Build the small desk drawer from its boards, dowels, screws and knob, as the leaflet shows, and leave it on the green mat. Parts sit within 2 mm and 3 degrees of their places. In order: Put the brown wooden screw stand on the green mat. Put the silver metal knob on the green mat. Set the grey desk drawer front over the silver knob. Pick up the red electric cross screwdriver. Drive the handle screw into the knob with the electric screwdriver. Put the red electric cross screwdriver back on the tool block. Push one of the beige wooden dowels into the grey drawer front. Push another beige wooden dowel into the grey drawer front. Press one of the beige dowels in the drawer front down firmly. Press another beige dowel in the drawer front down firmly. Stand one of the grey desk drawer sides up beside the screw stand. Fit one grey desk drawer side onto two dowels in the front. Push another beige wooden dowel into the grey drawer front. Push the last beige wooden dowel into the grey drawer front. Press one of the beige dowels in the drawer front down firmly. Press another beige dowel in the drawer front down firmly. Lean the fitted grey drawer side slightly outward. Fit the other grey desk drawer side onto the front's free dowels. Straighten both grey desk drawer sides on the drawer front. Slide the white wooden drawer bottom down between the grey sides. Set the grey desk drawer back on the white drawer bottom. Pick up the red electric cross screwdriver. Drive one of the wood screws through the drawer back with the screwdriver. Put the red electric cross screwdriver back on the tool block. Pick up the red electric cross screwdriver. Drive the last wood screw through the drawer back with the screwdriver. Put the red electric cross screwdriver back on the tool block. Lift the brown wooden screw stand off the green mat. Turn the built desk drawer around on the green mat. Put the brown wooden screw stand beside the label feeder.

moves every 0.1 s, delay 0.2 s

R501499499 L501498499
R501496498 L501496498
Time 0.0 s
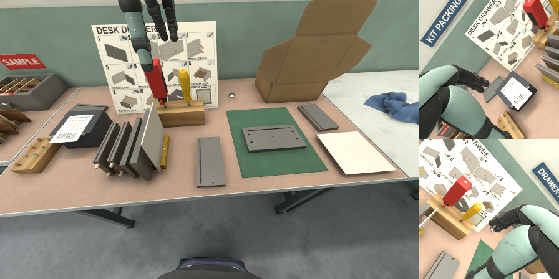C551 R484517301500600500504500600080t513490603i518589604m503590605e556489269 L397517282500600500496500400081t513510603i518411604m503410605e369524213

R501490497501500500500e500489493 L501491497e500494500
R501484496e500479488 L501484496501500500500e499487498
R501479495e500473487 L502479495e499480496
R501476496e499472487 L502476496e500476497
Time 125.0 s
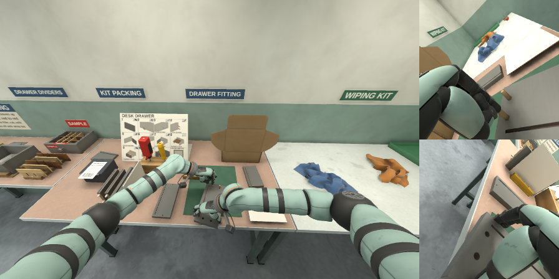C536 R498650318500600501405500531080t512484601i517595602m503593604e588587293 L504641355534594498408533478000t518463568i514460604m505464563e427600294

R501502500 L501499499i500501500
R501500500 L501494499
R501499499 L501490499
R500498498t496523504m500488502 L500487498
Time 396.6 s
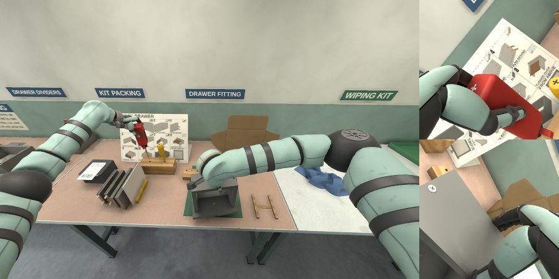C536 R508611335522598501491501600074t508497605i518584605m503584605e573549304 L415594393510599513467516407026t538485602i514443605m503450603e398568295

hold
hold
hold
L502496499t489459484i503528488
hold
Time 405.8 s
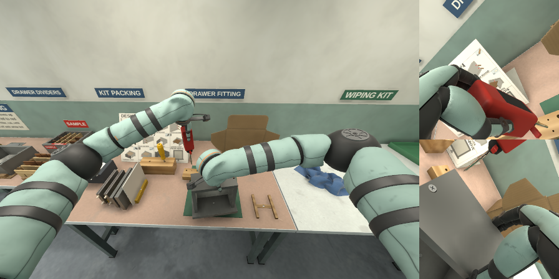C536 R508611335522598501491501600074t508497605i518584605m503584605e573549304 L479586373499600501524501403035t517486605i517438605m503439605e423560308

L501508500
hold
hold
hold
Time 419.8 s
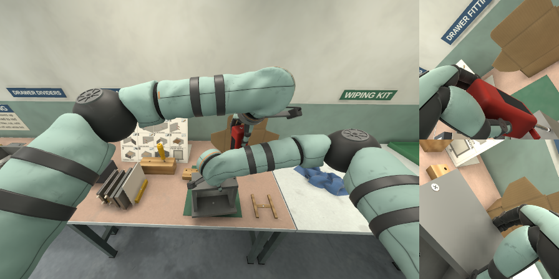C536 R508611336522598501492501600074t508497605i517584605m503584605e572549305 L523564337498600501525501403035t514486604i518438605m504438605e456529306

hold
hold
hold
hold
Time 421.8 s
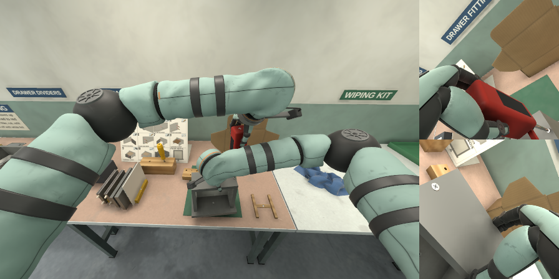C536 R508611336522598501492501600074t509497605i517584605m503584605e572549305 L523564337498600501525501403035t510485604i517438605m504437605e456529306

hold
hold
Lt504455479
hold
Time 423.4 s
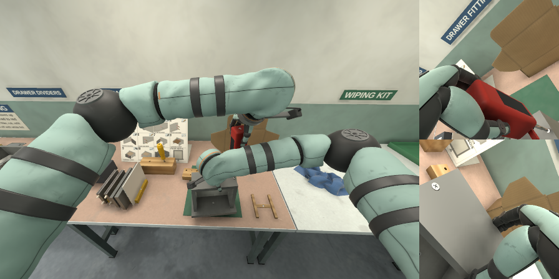C536 R508611336522598501492501600074t509497605i517584605m503584605e572549305 L523564337498600501525501403035t512485604i517438605m504437605e456529306

hold
hold
hold
hold
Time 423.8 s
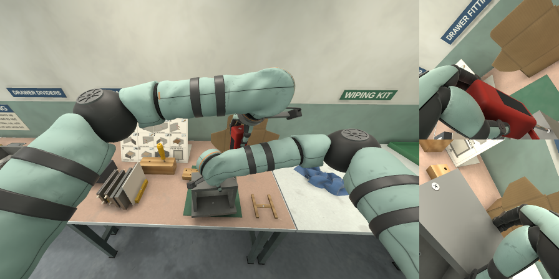C536 R508611336522598501492501600074t509497605i517584605m503584605e572549305 L523564337498600501525501403035t512485604i517438605m504437605e456529306

hold
hold
hold
hold
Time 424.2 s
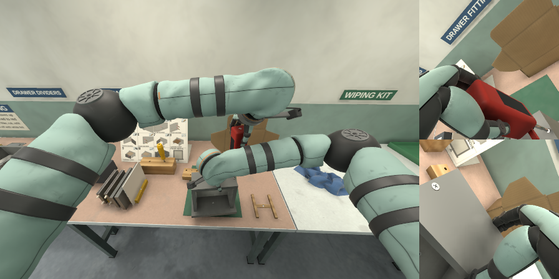C536 R508611336522598501492501600074t509497605i517584605m503584605e572549305 L523564337498600501525501403035t512485604i517438605m504437605e456529306

hold
hold
L499505500
L499507500t505455479m501517494
L498508500
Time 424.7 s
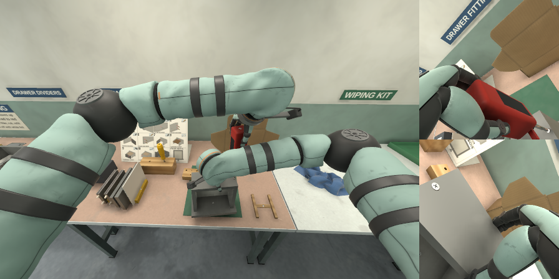C536 R508611336522598501492501600074t509497605i517584605m503584605e572549305 L523564337498600501525501403035t512485604i517438605m504437605e456529306

L498509500
Lt504454478
L498509501
L498509501
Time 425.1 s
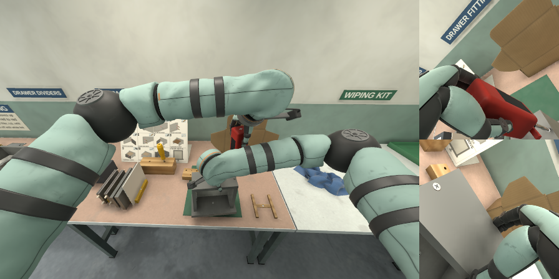C536 R508611336522598501492501600074t509497605i517584605m502584605e572549305 L523565337498600501525501403035t516486604i517438605m504439605e455529306

hold
L498509500t496455479
L498509500
hold
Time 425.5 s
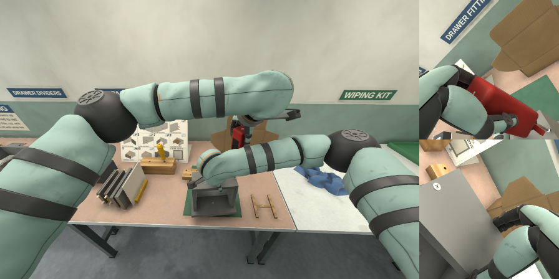C536 R508611336521598501492501600074t509497605i517584605m502584605e572549305 L523565337498600501525501403033t525485604i516438605m504441604e455529306

L498509500
L498509500
hold
L498509500t490457480m500511496
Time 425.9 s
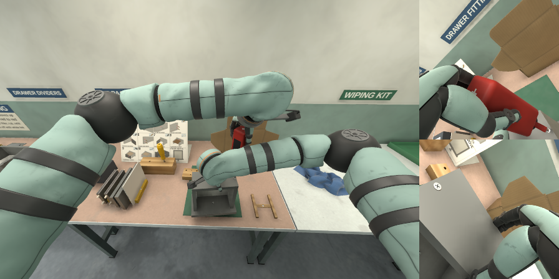C536 R508611336522598501492501600074t509497605i517584605m502584605e572549305 L523565337498600501525501403031t531483603i515438605m504443603e455530306

hold
L498509501
L498509501
L498509500
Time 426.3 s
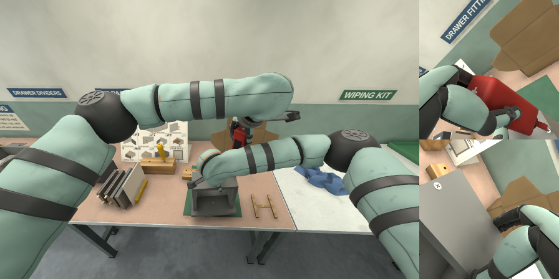C536 R508611336522598501492501600074t509497605i516584605m502584605e572549305 L523566337498600501525502403028t534482602i514438605m503444603e455530306

hold
L498509500
hold
L498510500
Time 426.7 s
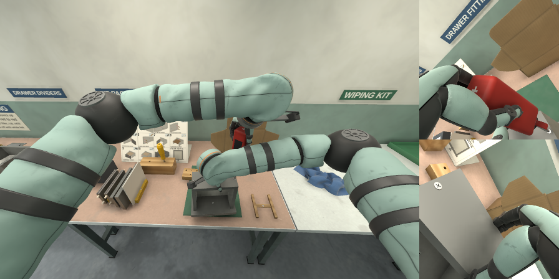C536 R508611336522598501492501600074t509497605i516584605m502584605e572549305 L523566337498600501525502403028t535481602i514438605m503444603e455530306

hold
hold
hold
hold
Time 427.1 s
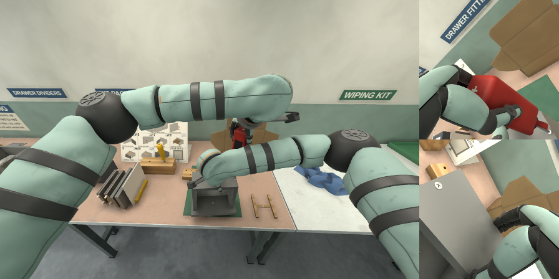C536 R508611336522598501492501600074t510497605i516584605m502584605e572549305 L523566337498600501525502403027t535481602i514438605m503444603e455530307

L498509500
hold
hold
hold
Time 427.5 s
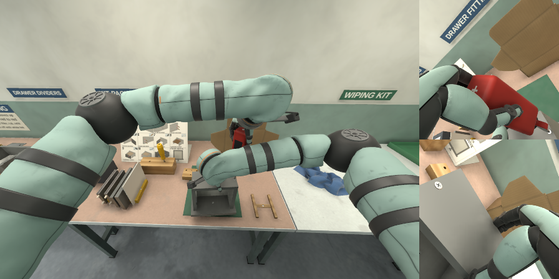C536 R508611336522598501493501600074t510497605i516584605m502584605e572549305 L523567337498600501525502403027t535481602i514438605m503445603e455530307

L498505500
L498502500
L498499500
L499496500
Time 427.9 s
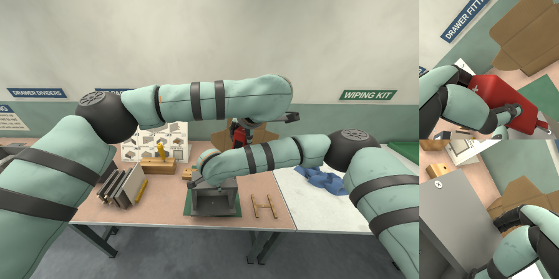C536 R508611336521598501493501600074t511497605i516584605m502584605e572549305 L523566337498600501525502403027t536481602i514438605m503445603e455530306

L499492499
L499488499
R501506498 L500485499t491459480m501512495
R501505498 L500483500
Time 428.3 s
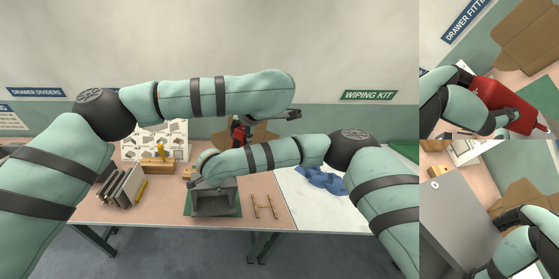C536 R508611335522598501492501600074t511497605i517584605m503584605e572549304 L523564336498600501524501403030t531482603i515437605m503442604e456528305

R501503499 L500483500
R501502499 L499485500
R500501499 L499488499t494458480
R500501498 L500492498
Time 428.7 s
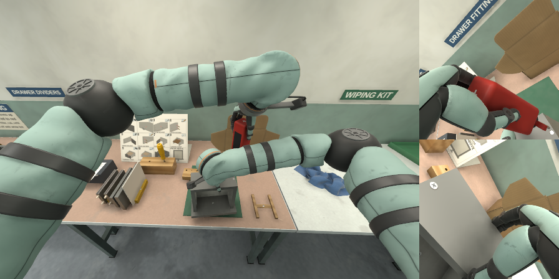C536 R508610335521598501491501600074t512497605i518583605m503584605e573548304 L523558336498600500524501403030t530482603i515437605m503442604e456525303

hold
hold
hold
Lt494459480
L499498499
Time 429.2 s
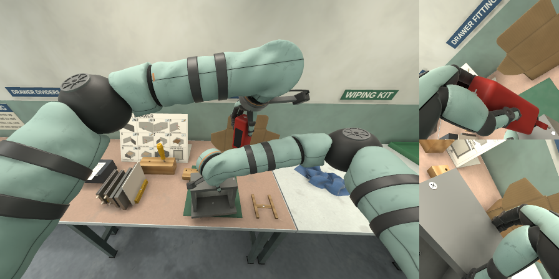C536 R508610335522598501491501600074t512497605i518583605m504584605e573548304 L523555336498600501524501403030t531482603i515437605m503442604e456523302

hold
hold
R500499499
Lt494459480
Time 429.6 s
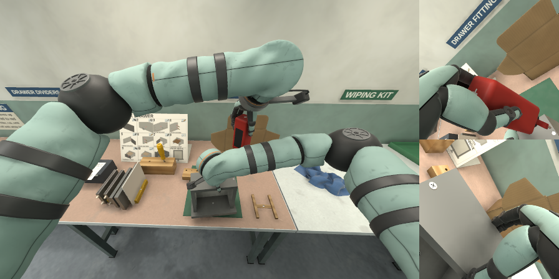C536 R508610335522598501491501600074t512497605i518583605m504584605e573548304 L523555336498600501524501403029t533482603i515437605m503443604e456523302

R500499499
L499498498
Rt503545495i498470500m500484499
R500500498t501519501i499488502m500493500 L495490500500501499500
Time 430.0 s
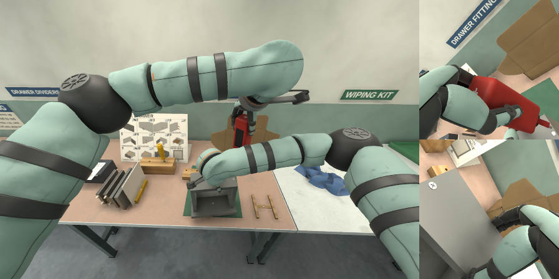C536 R508610334522598501491501600074t512497605i518583605m504584605e573548304 L523556336498600500524501403028t535481602i515438605m503444604e456522302

R500501498t500499500i501500500m500501500 L488480504500503499500
Rt500499500i501501500 L481469508500505500500
Rt500499500i500501500m500502500 L475461511501507500500
Ri500502500m500502500 L473457512501508500500e481496500
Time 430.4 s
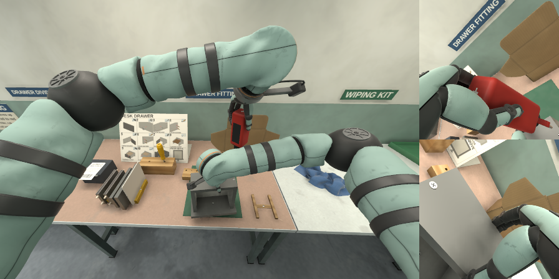C536 R508610334522598501491501600078t512494604i518585605m504585605e572548304 L520550338498600500521501402028t536481602i515438605m503444604e453521302

Rt500498499i500503499m500505499 L472456512500507500500
R500499499t500490496i500509496m500510497 L472457512500507500500
Rt500487494i499511493m500510495 L470460513501508500500
R500491498501499499500t500491496i499514492 L465469516501509500500
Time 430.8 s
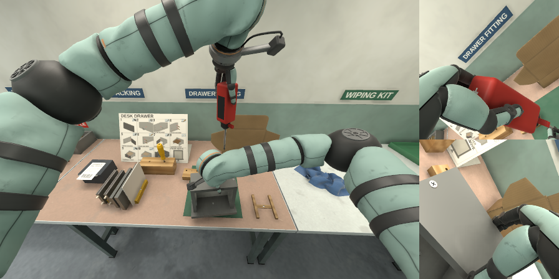C536 R508611334522598501491501600080t512492604i519589604m504589605e573548304 L508532344499600501510501400028t536481602i515438605m503444604e446518301

R500481498502497499500i499505496m500503498 L460480519501509501500
R500479497504494497500i500499500 L456490520501508500500t492460481e477517506
R501482495507490494500 L454496521501508500500e477522507
R502485495508487493500 L454498521500509501500
